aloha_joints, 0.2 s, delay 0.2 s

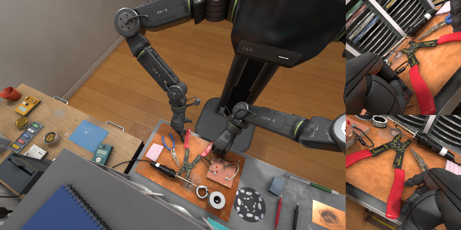R joints 79 63 -124 125 18 -39 107, 394 -180 19, -13 34 -93, 99 0 -14, 65, tips 13 -11 103, 18 92 103, 4 43 104, -8 28 56, -18 31 46. L joints 84 6 -134 113 10 -77 127, 425 -37 21, 26 -7 -96, -93 25 -27, 0, tips 18 -37 67, 14 -40 105, 5 -37 62, -9 -34 56, -18 -32 50. Torso joints 693. Camera 645 -67 691, -39 -27 -88, -44 89 -8
[1.466, 0.110, -2.339, 1.966, 0.167, -1.346, 2.224, 0.00, 0.018, -0.037, 0.067, 0.014, -0.040, 0.105, 0.005, -0.037, 0.062, -0.009, -0.034, 0.056, -0.018, -0.032, 0.050, 1.385, 1.104, -2.173, 2.183, 0.320, -0.683, 1.870, 0.81, 0.013, -0.011, 0.103, 0.018, 0.092, 0.103, 0.004, 0.043, 0.104, -0.008, 0.028, 0.056, -0.018, 0.031, 0.046, 0.693]

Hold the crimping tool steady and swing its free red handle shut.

[1.454, 0.114, -2.339, 1.948, 0.155, -1.326, 2.214, 0.00, 0.018, -0.037, 0.067, 0.014, -0.040, 0.105, 0.005, -0.037, 0.062, -0.009, -0.034, 0.056, -0.018, -0.032, 0.050, 1.371, 1.085, -2.167, 2.172, 0.317, -0.687, 1.883, 0.89, 0.013, -0.010, 0.103, 0.019, 0.091, 0.103, 0.002, 0.058, 0.110, -0.008, 0.028, 0.056, -0.017, 0.031, 0.046, 0.693]
